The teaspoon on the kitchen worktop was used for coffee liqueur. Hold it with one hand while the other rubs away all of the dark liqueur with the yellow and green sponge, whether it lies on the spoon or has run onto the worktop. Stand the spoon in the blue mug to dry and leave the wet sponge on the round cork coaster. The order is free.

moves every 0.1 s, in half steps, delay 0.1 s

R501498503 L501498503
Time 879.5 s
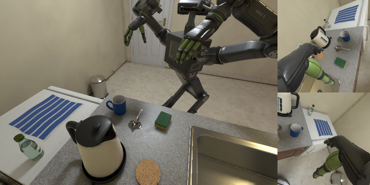C538 R495556444500600500409500459096t515488623i521606624m504606625r487607622l472604602e501522529 L549550373500600500591500541096t515512623i521394624m504394625r487393622l472396602e638538375

hold
Li501500500r500511501l500502501
Li502500500m501500500r500542494l502524507
Li502500500m502500500r502563467l506554496
Lr503551448l507561468
Lr502523457l505538455
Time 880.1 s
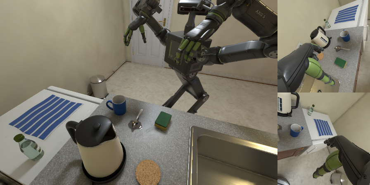C538 R495556444500600500409500459096t515488623i521606624m504606625r487607622l472604602e501522529 L549550373500600500591500541096t515512623i523395624m505394625r488438613l474423609e638538375

Ll501510465
Ll500499484
Lt500499500i501501500m500501500r500499495
L491510503498506499500t500488501i500515501m500512500l501500497
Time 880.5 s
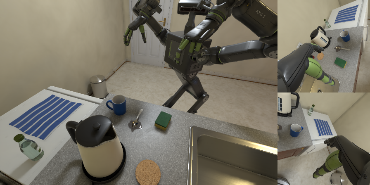C538 R495556444500600500409500459096t515488623i521606624m504606625r487607622l472604602e501522529 L549550373500600500591500541096t515512623i523394624m506394625r490460570l478461563e638538375

L473530501497512501500i500515501
L455550499497520501500t500486501i500513500m500512500
L445562497496526499500t500488500i500511500m500512500
L440568497493528500500t500487500i500512500m500512500
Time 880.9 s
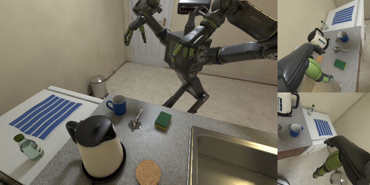C538 R495556444500600500409500459096t515488623i521606624m504606625r487607622l472604602e501522529 L544556373500600499594501533077t515500624i523410625m506406625r490460566l479461560e635539373

L439572498494528501500t500488500i500512500m500512500
L438572500494530501500t500488500i500512500m500512500
L439572498494530501500t500490500i500511500m500512500
L439570498494530501500t500491500i500505500m500511500
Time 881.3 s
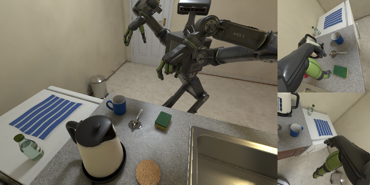C538 R495556444500600500409500459096t515488623i521606624m504606625r487607622l472604602e501522529 L528574371500600494600501509043t515483624i523427625m506423625r490460566l479461560e625540368

L439570498494528501500t500498500i500504500m500505500
L437570497493528503500t500497500m500503500
L437572497493530503500t500499500i500501500
R502498504 L440572497494530501500t500492498i500504499m500505498r500500498l500500499
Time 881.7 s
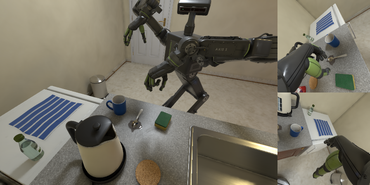C538 R495556444500600500409500459096t515488623i521606624m504606625r487607622l472604602e501522529 L516588370498600491599501490031t515478624i523432625m506431625r490460566l479461560e616540366

L442572498494528501500t500499500i500501500m501501500r500500499l500500499
L450576500494524501500t500494499i500503499m500503499r500500499
L461584505496518502500t500501501i500498501m500498501r500500501l500500501
L473584511499510502500i500498500
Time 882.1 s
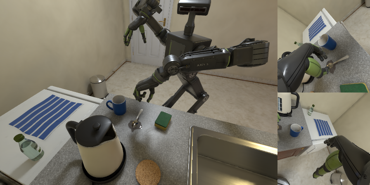C538 R495556444500600500409500459096t515488623i521606624m504606625r487607622l472604602e501522529 L503605369497599487595499469025t515473624i523434625m506434625r490460565l479461559e601544363

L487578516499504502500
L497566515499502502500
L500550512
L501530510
